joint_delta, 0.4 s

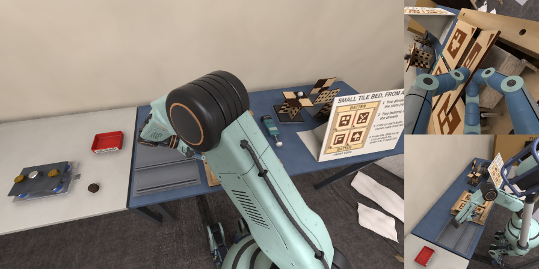R joints -36 37 97 -41 99 -26, 347 88 113, -19 -90 -40, 0 41 -91, 1, tips 0 -10 147, 6 5 146, -6 5 146. Torso joints 212. Base. Head -12 53. Camera 49 195 627, 60 -12 -79, -20 -98 0

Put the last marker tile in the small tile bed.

R502510508508451535499t500510495i490493494m510493493 B500500500 E499500
